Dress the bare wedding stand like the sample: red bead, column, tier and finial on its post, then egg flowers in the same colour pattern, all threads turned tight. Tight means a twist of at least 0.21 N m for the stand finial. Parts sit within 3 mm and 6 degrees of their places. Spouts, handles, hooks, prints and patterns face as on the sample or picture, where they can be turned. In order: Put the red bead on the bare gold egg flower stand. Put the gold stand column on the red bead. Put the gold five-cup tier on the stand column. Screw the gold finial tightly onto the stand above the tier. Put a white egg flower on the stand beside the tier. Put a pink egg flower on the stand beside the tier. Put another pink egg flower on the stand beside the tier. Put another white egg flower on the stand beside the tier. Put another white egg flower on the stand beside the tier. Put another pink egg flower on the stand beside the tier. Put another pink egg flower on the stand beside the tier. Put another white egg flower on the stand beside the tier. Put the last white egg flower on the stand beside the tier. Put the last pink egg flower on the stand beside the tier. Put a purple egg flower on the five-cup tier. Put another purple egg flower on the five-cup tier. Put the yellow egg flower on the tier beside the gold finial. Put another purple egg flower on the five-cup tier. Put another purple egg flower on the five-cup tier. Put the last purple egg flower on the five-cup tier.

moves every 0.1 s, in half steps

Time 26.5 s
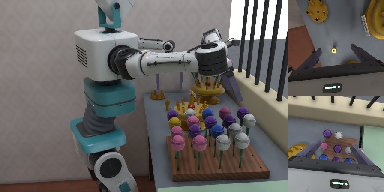C521 R594606517542591501502500400128e548549443 L535645648500600500600500500128e463573665

L465530596
L466532597
L466532597
L466532597
L465532596
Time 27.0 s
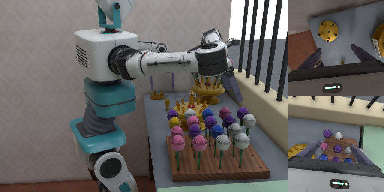C521 R594606517542591501502500400128e548549443 L525654675500600499600500500128e452575669

L467530590e480500505
L470530582
L481532555
L491534524
L499520507
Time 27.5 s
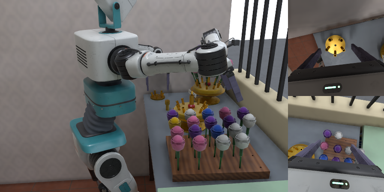C521 R594606517542591501502500400128e548549443 L519663690500600499600500500128e449577669

hold
hold
L499500498
L499502498
L499516498
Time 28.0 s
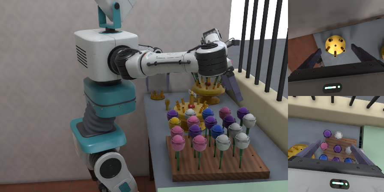C521 R594606517542591501502500400128e548549443 L519663690501600500600499500128e449577669

L498532496
L498542496
L499544498
L500540500
L500532500
